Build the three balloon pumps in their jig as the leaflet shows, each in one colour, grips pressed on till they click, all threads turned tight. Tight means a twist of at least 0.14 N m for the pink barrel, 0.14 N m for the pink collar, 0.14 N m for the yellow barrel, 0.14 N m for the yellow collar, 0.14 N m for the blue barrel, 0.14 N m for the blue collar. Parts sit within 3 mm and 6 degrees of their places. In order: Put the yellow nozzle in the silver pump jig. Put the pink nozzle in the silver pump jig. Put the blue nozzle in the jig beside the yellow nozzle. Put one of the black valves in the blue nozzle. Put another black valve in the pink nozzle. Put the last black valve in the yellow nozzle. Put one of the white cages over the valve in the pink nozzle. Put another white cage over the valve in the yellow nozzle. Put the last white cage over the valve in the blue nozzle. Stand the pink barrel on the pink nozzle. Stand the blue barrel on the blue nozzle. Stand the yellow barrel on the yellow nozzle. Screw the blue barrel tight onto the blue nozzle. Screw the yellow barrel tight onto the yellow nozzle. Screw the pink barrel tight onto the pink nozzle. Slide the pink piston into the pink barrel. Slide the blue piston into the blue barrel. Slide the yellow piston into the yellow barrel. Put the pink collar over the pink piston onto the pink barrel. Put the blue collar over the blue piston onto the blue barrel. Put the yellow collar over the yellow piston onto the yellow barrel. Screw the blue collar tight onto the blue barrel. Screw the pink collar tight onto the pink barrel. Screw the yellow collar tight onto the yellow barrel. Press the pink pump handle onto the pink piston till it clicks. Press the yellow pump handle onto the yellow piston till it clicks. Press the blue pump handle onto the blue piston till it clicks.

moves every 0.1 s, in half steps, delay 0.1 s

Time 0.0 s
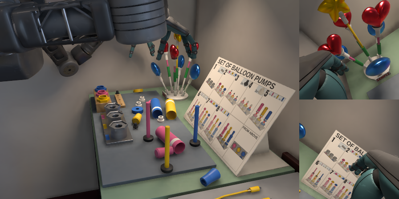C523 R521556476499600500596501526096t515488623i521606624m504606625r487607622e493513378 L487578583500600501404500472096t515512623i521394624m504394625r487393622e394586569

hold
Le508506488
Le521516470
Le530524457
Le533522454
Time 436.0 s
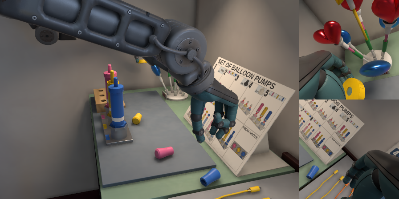C523 R528572368499600499586501551026t515526625i524567626m506568625r490540566e432489324 L488581578493599490417488445045t515484624i524424625m506424625r490458557e384543551

L469446394511544501500
L467470380513552502500
L465486372512556499500
L465488372512556499500
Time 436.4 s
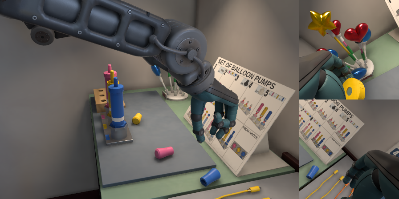C523 R528572368499600499586501551026t515526625i524567626m506568625r490540566e432489324 L482568556491600501404491474045t515484624i524424625m506424625r490457556e376545552

L462490372511556496500
L462490372511556496500
L462492372512556495500
L464492373510554494500
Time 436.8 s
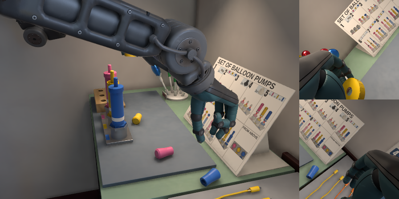C523 R528572368499600499586501551026t515526625i524567626m506568625r490540566e432489324 L475566530496599513401494513045t515484624i524424625m506424625r490457556e371546551

L464490373508554493500
L463490375509554491500
L464490382507552490500
L468492393506548492500
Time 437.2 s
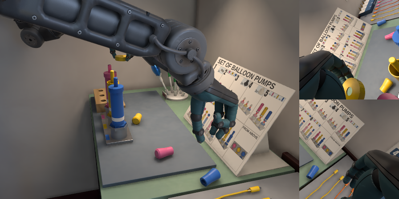C523 R528572368499600499586501551026t515526625i524567626m506568625r490540566e432489324 L468564505508598519413497548045t515484624i524424625m506424625r490457556e371546550

L472496411504540493500
L478502427503532495500
L485518457502520496500
L495528482
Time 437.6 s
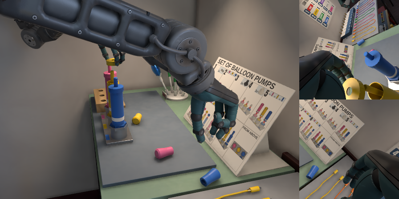C523 R528572368499600499586501551026t515526625i524567626m506568625r490540566e432489324 L463564487517597519428499570045t515484624i524424625m506424625r490457556e372547548

L499524497
hold
L500502500
hold
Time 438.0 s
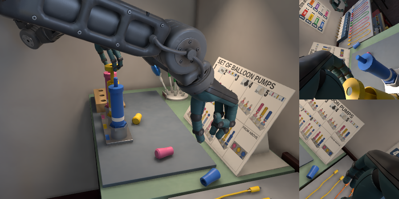C523 R528572368499600499586501551026t515526625i524567626m506568625r490540566e432489324 L462567486518597519429499571045t515484624i524424625m506424625r490457556e371547548

hold
L500502500
L500506500
L500510500
L500512500499500502500
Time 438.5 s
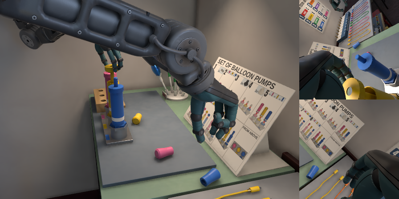C523 R528572368499600499586501551026t515526625i524567626m506568625r490540566e432489324 L462568487518597519429499571045t515484624i524424625m506424625r490457556e371547548

L500514500
L500512500
L500512500
L500512500
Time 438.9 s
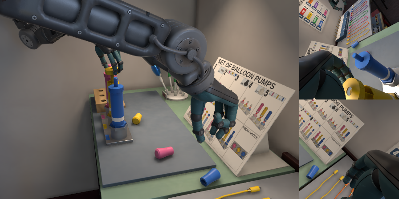C523 R528572368499600499586501551026t515526625i524567626m506568625r490540566e432489324 L462571487517597518429499571045t515484624i524424625m506424625r490457556e370547548

L501512498499502502500
L501512498
L500512500
L500512500
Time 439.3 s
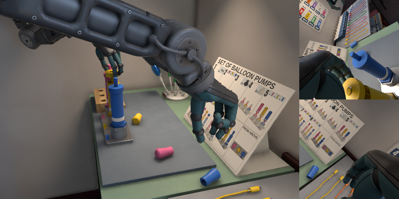C523 R528572368499600499586501551026t515526625i524567626m506568625r490540566e432489324 L462574486517597518430499571045t515484624i524424625m506424625r490457556e370547548

L500512500
L500512500
L500512500
L500512500
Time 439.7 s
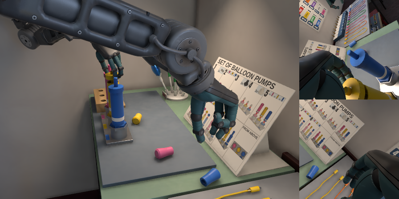C523 R528572368499600499586501551026t515526625i524567626m506568625r490540566e432489324 L462576486517597518430499571045t515484624i524424625m506424625r490457556e369547548

L500512500
L500512500
L500512500
L500512500
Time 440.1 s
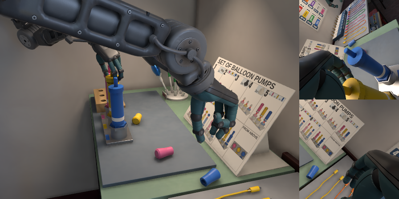C523 R528572368499600499586501551026t515526625i524567626m506568625r490540566e432489324 L462579486516597518430499571045t515484624i524424625m506424625r490457556e368548548

L500512500
L500512500
L500512500
L500510500
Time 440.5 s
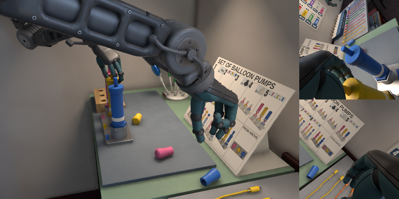C523 R528572368499600499586501551026t515526625i524567626m506568625r490540566e432489324 L462581487517597518430499571045t515484624i524424625m506424625r490457556e368548548

L500500500
hold
L500500500
hold
hold
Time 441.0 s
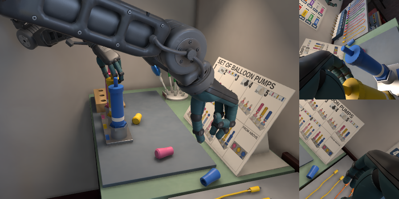C523 R528572368499600499586501551026t515526625i524567626m506568625r490540566e432489324 L462580487517597518430499571046t514485624i524423626m506424625r490457556e368548548

hold
Lt501482497i499509499m500508499
Lt500494500i499503500m500503500
Lt500501500i500499500m500499500
Lt500503500i500497500m500497500
Lt500504500i500495500m500495500
Lt500509500i500490500m500490500r500502504
Lt500507500i500493500m500492500r500501505
Lt501503500r500501505
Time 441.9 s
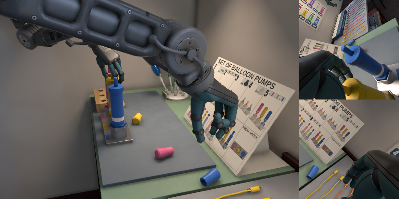C523 R528572368499600499586501551026t515526625i524567626m506568625r490540566e432489324 L462581487517597518430499571057t514490624i524418626m506418625r490458557e368548548

L500496500m500499500r500501506
L500476500r500501505
L501452498500498500500
L504430491497488501500r500500502
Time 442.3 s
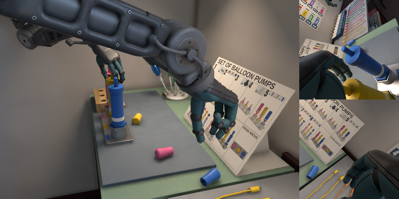C523 R528572368499600499586501551026t515526625i524567626m506568625r490540566e432489324 L462579486517597518430499571064t515493624i524414626m506413625r490459564e368548548

L508424479496476505500
L513444464491460509500
L516470454487448509500
L516490450485442508500e524516423
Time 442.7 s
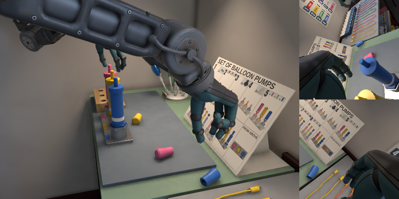C523 R528572368499600499586501551026t515526625i524567626m506568625r490540566e432489324 L464565481509598516417499556064t515493624i524414626m506413625r490459566e375551536

L513494451485442508500e537504451
L515494456487446505500e547494476
L515494460486450502500e545492482
L511494463487458500500e529498472
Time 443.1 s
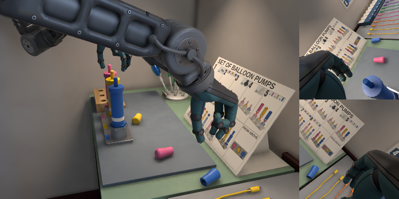C523 R528572368499600499586501551026t515526625i524567626m506568625r490540566e432489324 L466564473501600509403499524064t515493624i524414626m506413625r490459566e381551530

L508498470488464501500
L506506478493474501500
L504514487496484500500
hold
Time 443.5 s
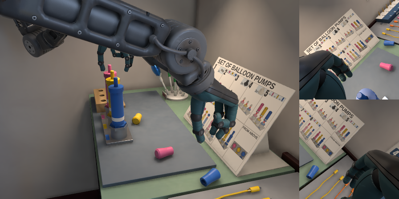C523 R528572368499600499586501551026t515526625i524567626m506568625r490540566e432489324 L468564466499600501400499498064t515493624i524414626m506413625r490459566e384551523

L501504498500498500500
hold
hold
hold
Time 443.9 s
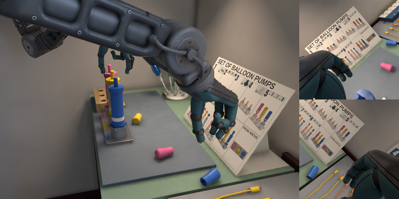C523 R528572368499600499586501551026t515526625i524567626m506568625r490540566e432489324 L469565465499600500400499495064t515493624i524414626m506413625r490459566e384552522

L499518502t500497500i499501500m500501500
L500538500t500489500i499504500m500505500r500500498
L499552502t500496500i500502500m500502500r500500499
L499552502498500499500t500502500r500500501
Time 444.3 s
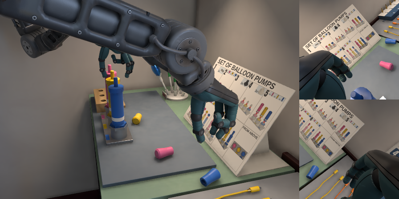C523 R528572368499600499586501551026t515526625i524567626m506568625r490540566e432489324 L469570465499600500400499495056t515487625i523416626m506416625r490459565e383552522

L499548502r500500501
L499542502
L500532500501500498500
L500524500
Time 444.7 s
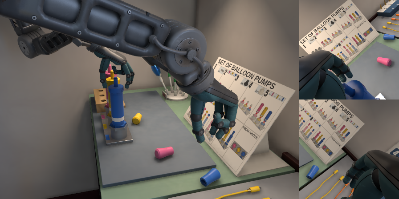C523 R528572368499600499586501551026t515526625i524567626m506568625r490540566e432489324 L468579466499600500400499495060t515491624i524416626m506416625r490459566e379553524

hold
L500504500
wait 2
L500500500
Lt500495500i500504500m500505500
hold
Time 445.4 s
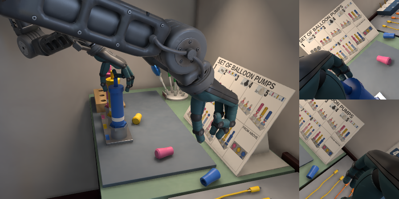C523 R528572368499600499586501551026t515526625i524567626m506568625r490540566e432489324 L468582466500600500400500495060t515491624i524416626m506416625r490459566e378553524

Lt500495500i500505500m500505500
Lt500496500i500505500m500505500
Lt500496500i500505500m500505500
Lt500501500i500506500m500505500
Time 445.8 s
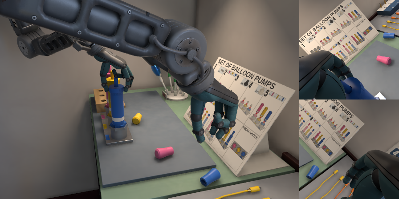C523 R528572368499600499586501551026t515526625i524567626m506568625r490540566e432489324 L468582466500600500400500495049t515486625i524422626m506422625r490459566e378553524

Lt499500500i500501500m500501500
Lt500491499i499503499m500503499r500500499
Lt501482498i499505499m500505498r500500497
Lt501478496i499509498m500509497
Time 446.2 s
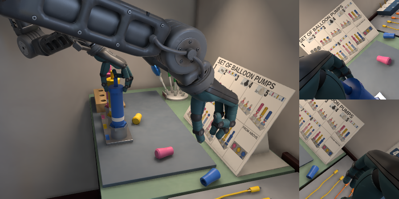C523 R528572368499600499586501551026t515526625i524567626m506568625r490540566e432489324 L468582466500600500400500495046t515485624i524424625m506424625r490459565e378553524

L500500500500510500500r500500497
L501500498500530500500t501480496i499511498m500511497r500500497
L502500501500558500500e520484563
L502500501500586500500r500500497
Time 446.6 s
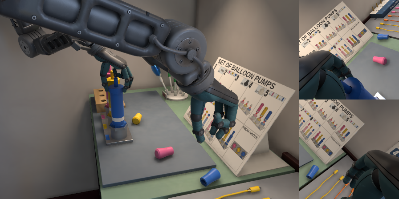C523 R528572368499600499586501551026t515526625i524567626m506568625r490540566e432489324 L468582465500600500400500508045t515484624i524425625m506424625r490459561e379552526

L500500500500606500500
L500500500500614500500r500499497
L500500500498616499500
L500500500498614499500
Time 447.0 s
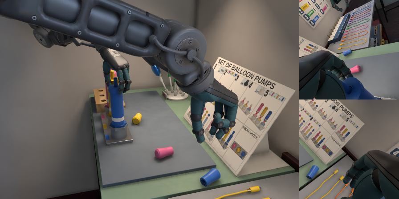C523 R528572368499600499586501551026t515526625i524567626m506568625r490540566e432489324 L468582466500600501431499572045t515484624i524425625m506424625r490459558e388545544

L500500500499614502500r500499498
L500500500499614502500
L500500500499616502500
L498500499500616500500
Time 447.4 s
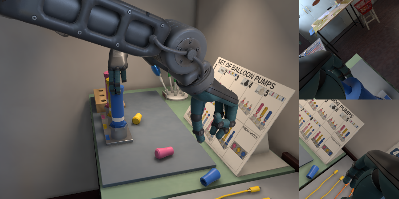C523 R528572368499600499586501551026t515526625i524567626m506568625r490540566e432489324 L469582466500600501512499599045t516484624i524425625m506424625r490458556e408532547

L498500499500616500500
L500500500502614501500
L500500500502606501500
L500500500502588501500
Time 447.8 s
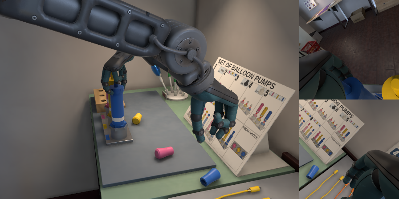C523 R528572368499600499586501551026t515526625i524567626m506568625r490540566e432489324 L469582466501600500572500569045t516484624i524425625m506424625r490458556e420526537

L499500502502560501500
L499500502502530501500
hold
hold
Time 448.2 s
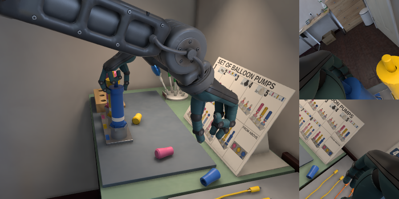C523 R528572368499600499586501551026t515526625i524567626m506568625r490540566e432489324 L468582466500600500592500539045t516484624i524425625m506424625r490458556e427521528

hold
L501500498500498500500t500490499i499505499m500505499
L501498498500494500500t501500500i500501500m500501500
L500498500500482500500t500502500i500498500m500498500
L500500500500464500500t500503500i500496500m500496500
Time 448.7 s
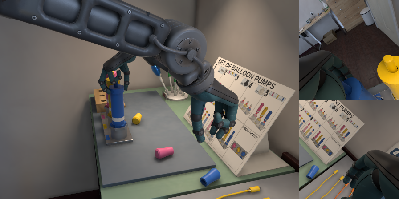C523 R528572368499600499586501551026t515526625i524567626m506568625r490540566e432489324 L469582466500600500590500544048t516487624i524424625m506424625r490458556e426521528

L500500500500432500500t500505500i500492500m500493500r500501502
L500500500500404500500t500504500i500493500m500494500r500501505
L499502502500390500500t500502500i500496500r500502506
L500502500498386499500r500501506
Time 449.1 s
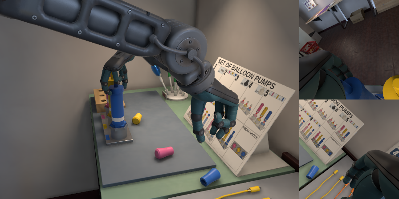C523 R528572368499600499586501551026t515526625i524567626m506568625r490540566e432489324 L469582466500600501558500581059t516491624i524416625m506417625r490459559e420526536

L503500499498386499500i500501500r500501505
L502500501498386499500t499499500
L500500500498386499500r500500502
L498500499498384499500
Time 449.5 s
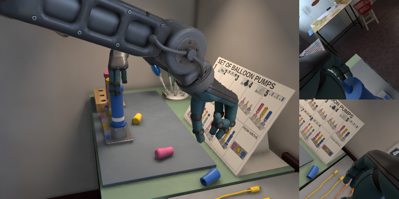C523 R528572368499600499586501551026t515526625i524567626m506568625r490540566e432489324 L469582466500600501483499599059t515490624i524417625m506416625r490460565e405534548

L501500498498384499500
L501498498498384499500
L503500499500386500500
L500500500501388498500
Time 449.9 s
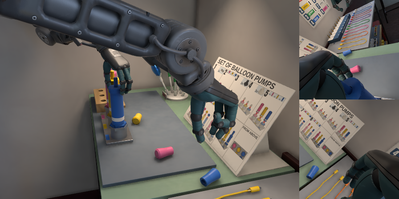C523 R528572368499600499586501551026t515526625i524567626m506568625r490540566e432489324 L469582466499600499418499557058t515490624i524417625m506416625r490460566e390543546

L502500501501402498500
L500498500501422498500
L502498501503454499500
hold
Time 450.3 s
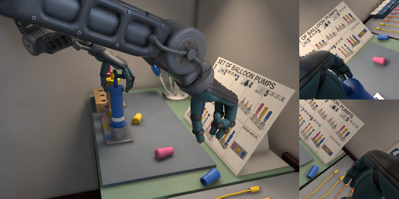C523 R528572368499600499586501551026t515526625i524567626m506568625r490540566e432489324 L469582466500600499400500496058t515490624i524417625m506416625r490460566e380552527

hold
hold
L500500500500500500500t500495500i500505500m500505500
hold
